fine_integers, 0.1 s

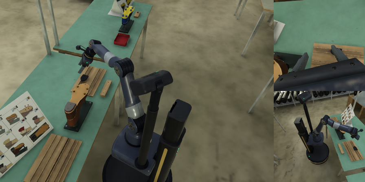R 626 -149 195, 41 30 -86, 59 -81 0, 78. Base. Camera -262 831 1318, 28 -64 -72, -88 -48 8
62571,-14912,19506,-27367,-8906,-7486,7815,0,0,0

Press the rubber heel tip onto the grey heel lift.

64302,-18294,16524,-28356,-6708,-7878,7815,6,-12,1
